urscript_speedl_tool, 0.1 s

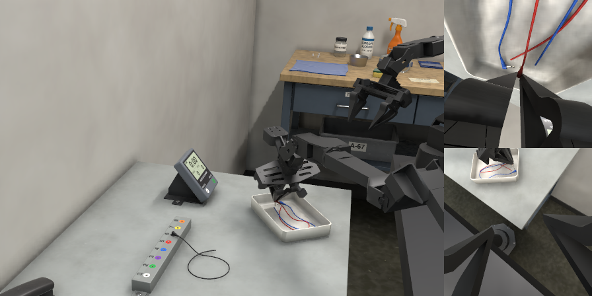R 370 409 1291, -47 82 -31, -57 -2 82, 66. L 150 557 1152, -18 85 49, -91 5 -42, 5. Camera 1440, 2 36 93, 100 -4 0

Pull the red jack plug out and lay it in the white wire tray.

speedl(in_tool([0.000, 0.000, 0.000, 0.00, 0.00, 0.00]), a=5) # right
rq_move(0) # right
speedl(in_tool([0.000, 0.000, 0.000, 0.00, 0.00, 0.00]), a=5) # left
rq_move(151) # left
